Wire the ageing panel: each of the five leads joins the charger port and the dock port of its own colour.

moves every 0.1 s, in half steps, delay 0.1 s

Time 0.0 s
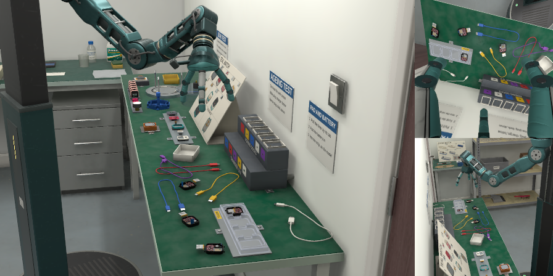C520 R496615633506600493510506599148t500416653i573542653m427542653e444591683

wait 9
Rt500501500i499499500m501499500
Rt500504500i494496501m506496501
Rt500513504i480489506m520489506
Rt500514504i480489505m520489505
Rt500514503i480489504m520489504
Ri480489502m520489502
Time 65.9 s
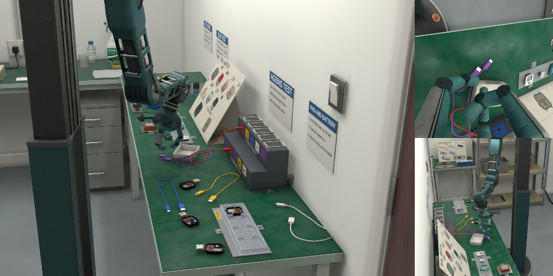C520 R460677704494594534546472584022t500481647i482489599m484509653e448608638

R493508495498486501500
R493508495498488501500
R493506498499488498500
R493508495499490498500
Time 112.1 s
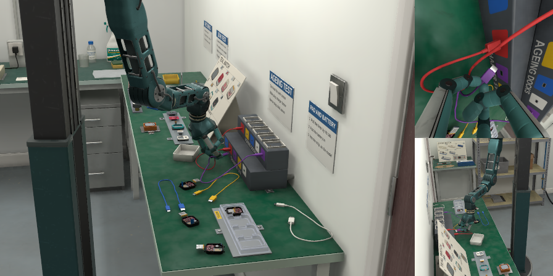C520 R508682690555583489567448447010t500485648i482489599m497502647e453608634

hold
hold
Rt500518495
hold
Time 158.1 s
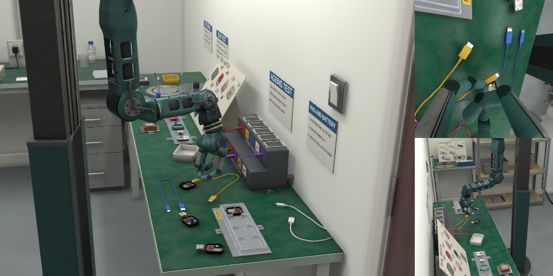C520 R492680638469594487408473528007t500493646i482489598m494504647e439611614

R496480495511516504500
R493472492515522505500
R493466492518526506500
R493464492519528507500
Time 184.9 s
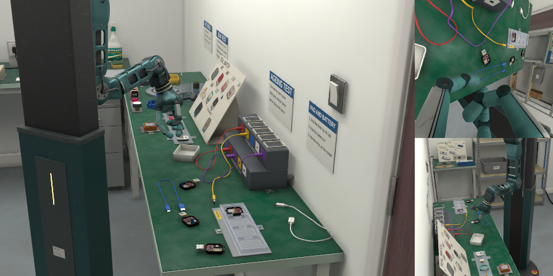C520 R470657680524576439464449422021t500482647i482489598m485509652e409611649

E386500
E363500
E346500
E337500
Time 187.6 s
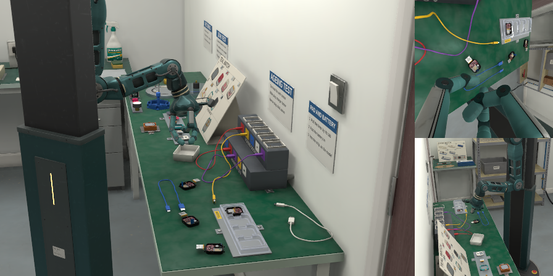C520 R482657660509582443446456428021t500482647i482489598m485509652e407611654

R557514410515532498500
R556522413515530498500
R556536422515530498500
R553550433517530498500
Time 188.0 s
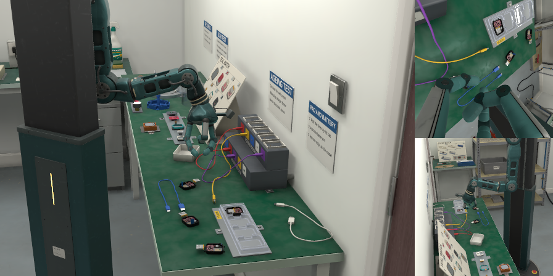C520 R494660641497588452429464439021t500482647i482489598m485509652e417611657

R543560456515524500500
R533562478512518501500
R522554494510514501500
R514542502508510500500
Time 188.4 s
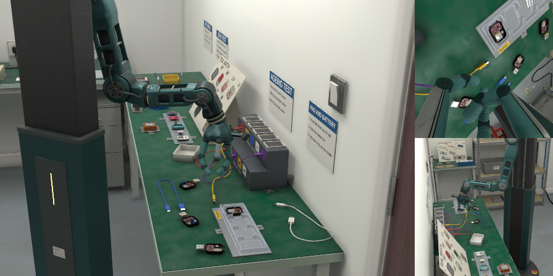C520 R503673631489592463419470450021t500482647i482489598m485509652e431610655

R509532505506506500500
R507524504504504499500
R503514503
hold
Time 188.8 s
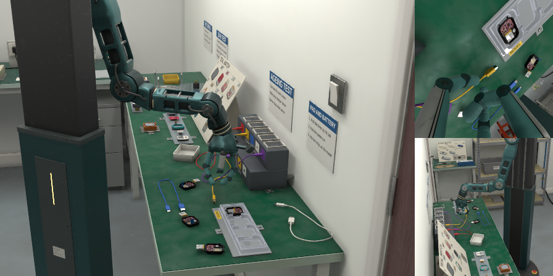C520 R506680631486594469416472453021t500482647i482489598m485509652e435609653

hold
hold
R494508492
R488516484
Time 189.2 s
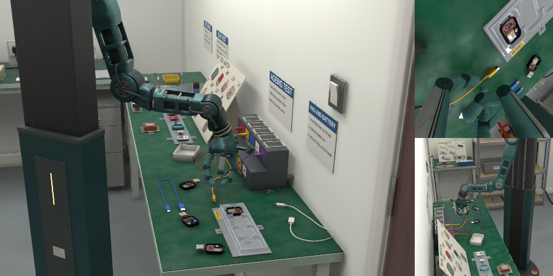C520 R506681631487594469416473453021t500482647i482489598m485509652e435609653

R487520480501500498500
R488520482
R490522489
R493522494
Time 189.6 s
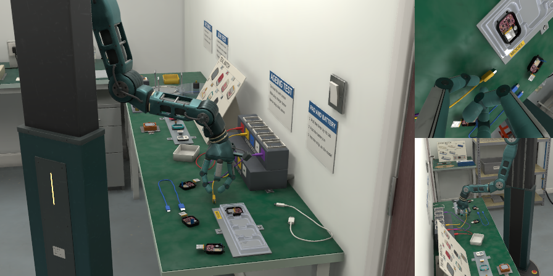C520 R503685628487594469416473453021t500482647i482489598m485509652e434609653

R499520498
R500516500
R502510501
R500508500
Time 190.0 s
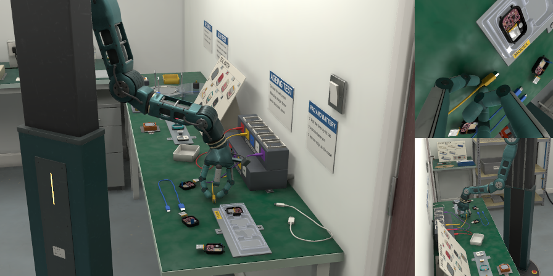C520 R503689627487594469416473453021t500482647i482489598m485509652e435609652

hold
Rm498501502
Rm497502504
hold
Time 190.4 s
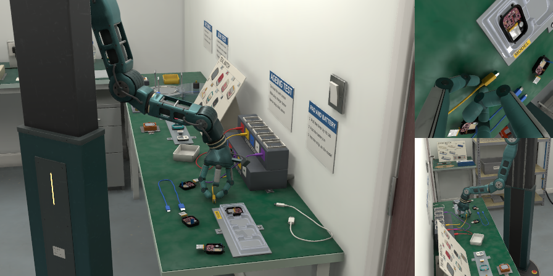C520 R503689627487594469416473453021t500482647i482489598m485508651e435609652

Rt500511500m497502503
Rt500513499m515491492
Rm517490490
Rt500504500
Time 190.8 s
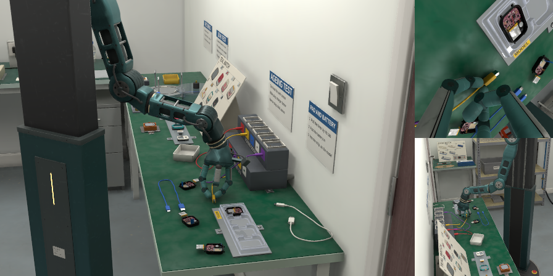C520 R502689627487594469416473453011t500492647i482489598m489506651e435609652

Rt500505497
Rt500508494m513493492
Rm514492491
Rt500509494
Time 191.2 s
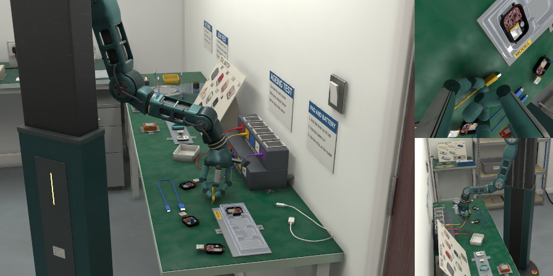C520 R503690627487594469416473453009t500493646i482489598m491505650e435609652

Rt500509493m514492490
Rt500510492
hold
hold
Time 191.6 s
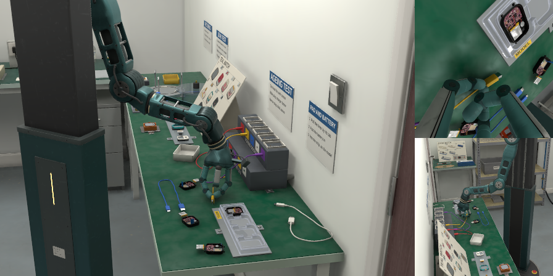C520 R503690627487594469416473453008t500495644i482489598m491505649e435609652

R502502501
hold
hold
R502496501
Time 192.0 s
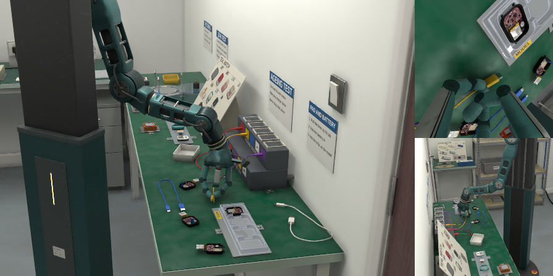C520 R503690627487594469416473453008t500495644i482489598m490506649e435609652

R502490501
R502484501
R498484499
R487488494500506500500
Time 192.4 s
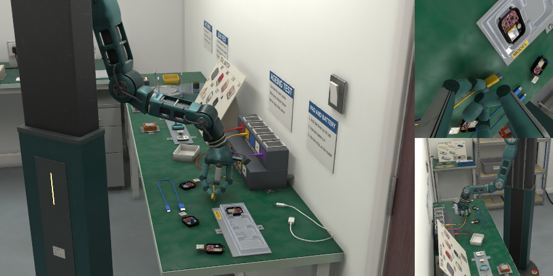C520 R503688627487594469416473453008t500495644i482489598m490506649e434609652

R478496490500512500500
R470500488500518500500
R468500487500520500500
R466500487499520502500
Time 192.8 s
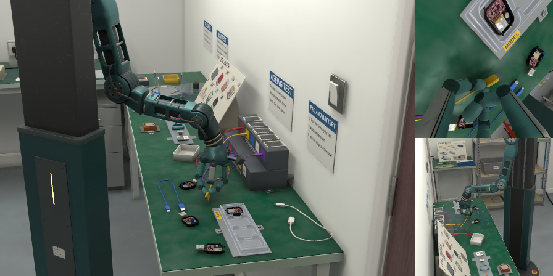C520 R498687625485594471411474462008t500495644i482489598m490506649e431610653

R470500488499518502500
R473500491500516500500
R480500490498512499500
R489504495
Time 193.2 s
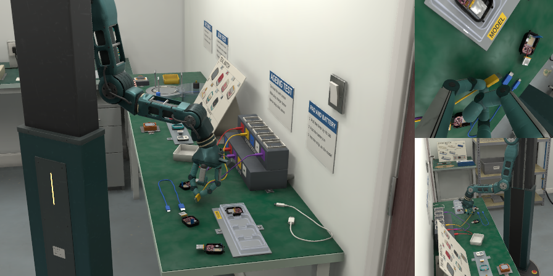C520 R492687623481594473407473474008t500495644i482489598m490506649e426611654

R496510499500502500500
R500512500
R502512501
hold
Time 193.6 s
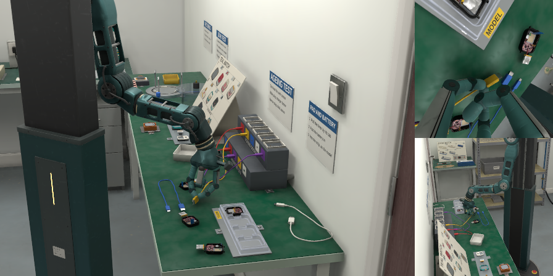C520 R491689622480594473407473475008t500495644i482489598m490506649e426611654

hold
hold
Rt500486502m492505499
Rt500487501m491505500
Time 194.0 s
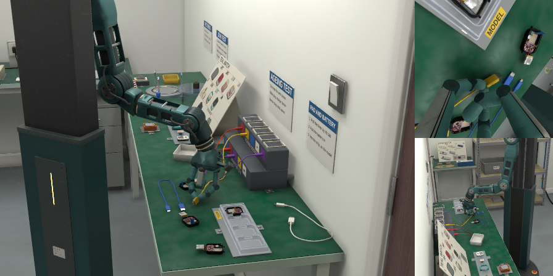C520 R491689622480594473407473475008t500495644i482489598m490506649e426611654

Rm491505500
Rt500491500m493504503
Rt500497501m499500503
Rt500500502m502499503
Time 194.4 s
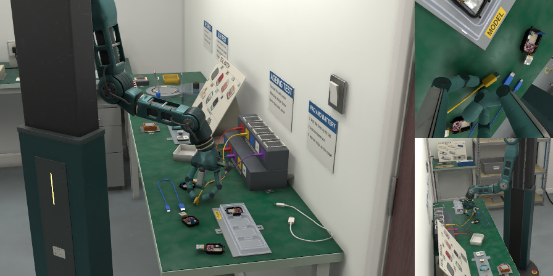C520 R491689622480594473407473475025t500480645i482489598m481511650e426611654

hold
Rt500502501m503498501
Rm504498501
Rm505497500
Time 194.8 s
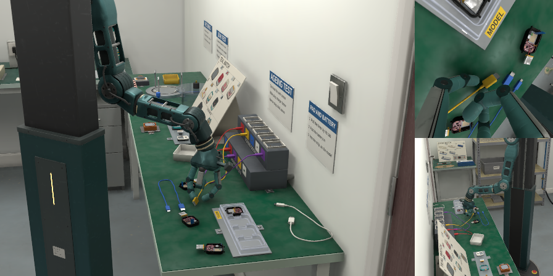C520 R491689623480594473407473475023t500481647i482489598m483510652e426611654

Rm506497500
Rm506497499
Rm503498499
Rm500500498
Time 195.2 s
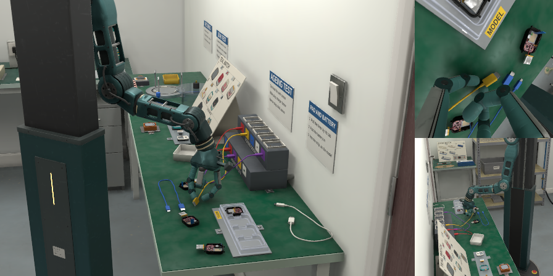C520 R491689623480594473407473475019t500482647i482489598m488507653e426611654

R501502498m496502498
R501502498m496503500
hold
hold
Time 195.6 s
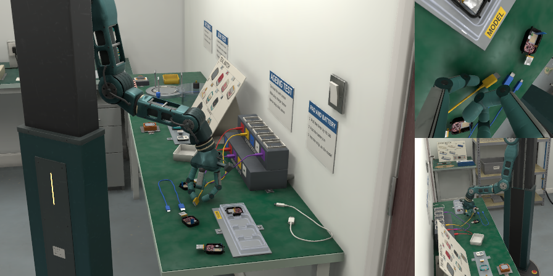C520 R491689622480594473407473475021t500482647i482489598m486508651e426611654

Rm498501503
Rm497502503
R498500501m497502504
R494502500m495503503
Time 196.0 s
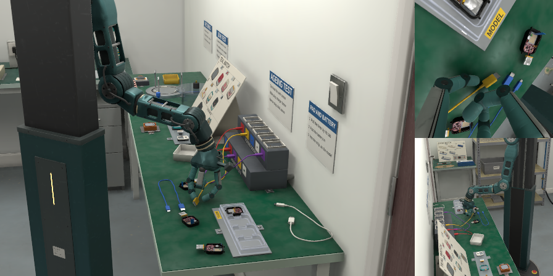C520 R491689622480594473407473475021t500482647i482489598m485508652e426611654

R489504501
R487504503m493504502
R487504503m492505502
Rm490506501
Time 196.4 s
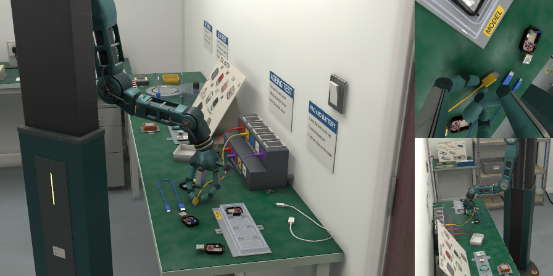C520 R490689623480594473407474475021t500482647i482489598m486508653e425611654

Rm490506501
hold
Rm494503502
Rm498501503
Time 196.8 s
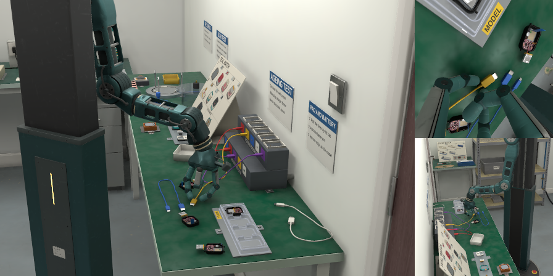C520 R489689622480594473407473475025t500482647i482489598m481511652e424611654

Rm503498502
Rm508495501
Rm508495501
R498506501500502500500m509495499
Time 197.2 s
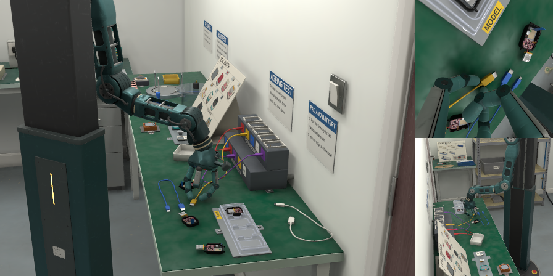C520 R489689623480594473407473475022t500482647i482489598m484509653e424611654

R493508502500504500500m509495498
R491510502500506500500m506496496
R496512499m501500497
R499514498m493504499
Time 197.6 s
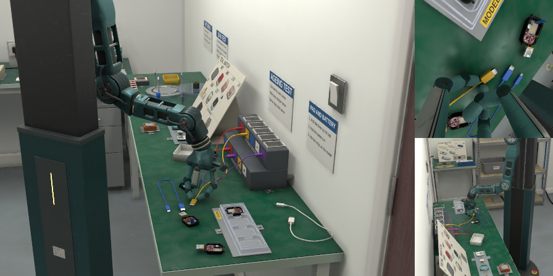C520 R487689624479594475406473478017t500482647i482489598m490506651e423611655

R501512496m492505499
R501512498t500501497m488507502
Rt500500497m484509506
R499508502499500502500t500498497m488507506
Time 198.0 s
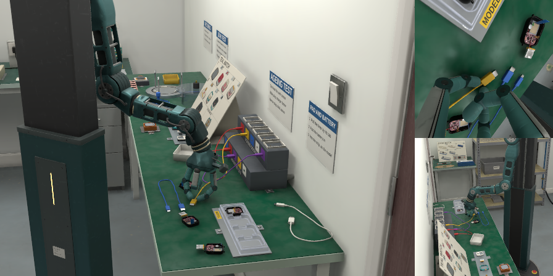C520 R487690623479594474406473478018t500483644i482489598m487508647e424611654

Rt500500499m493504505
Rt500500502m497502504
Rt500500503m489507503
Rt500499503m488507502
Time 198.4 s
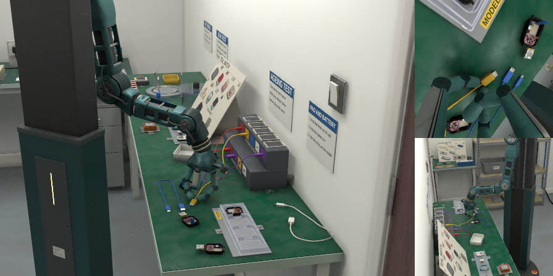C520 R487690623478594474406472478019t500483644i482489598m487507648e424611654

Rt500499502m489506501
Rt500500501m489507501
Rt500499499m488507502
Rt500499497m490506504
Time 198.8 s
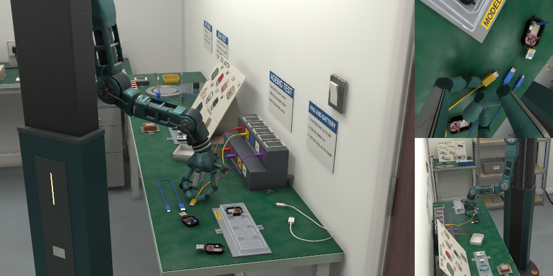C520 R488691624479594474406473478022t500485644i482489598m481511646e424611654

Rt500497498m495503505
Rt500499499m502499503
Rt500499502m507496502
Rt500500503m508495501
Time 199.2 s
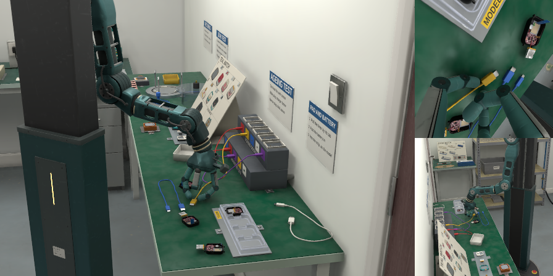C520 R488691624478594474406473478023t500483642i482489598m481511647e424611654

Rt500500503m508495501
Rt500500503m506496502
Rt500501501m504498502
Rt500513501m511494498
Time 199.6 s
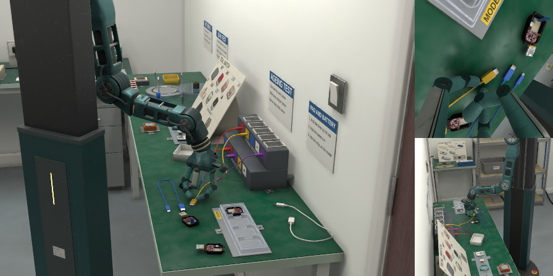C520 R487690625478594475406472478020t500483645i482489598m486508648e424611654

Rt500512502m513492494
Rt500514499
Rt500509498m508495495
Rt500509495m509495495
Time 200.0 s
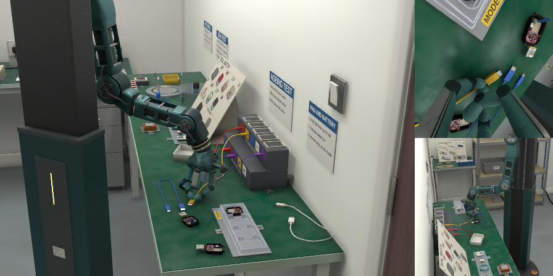C520 R487691624478594475406472478008t500494647i482489598m492505647e424611654

Rt500507494m510494494
Rt500504496m511494494
Rt500501497
Rt500500497m512493494
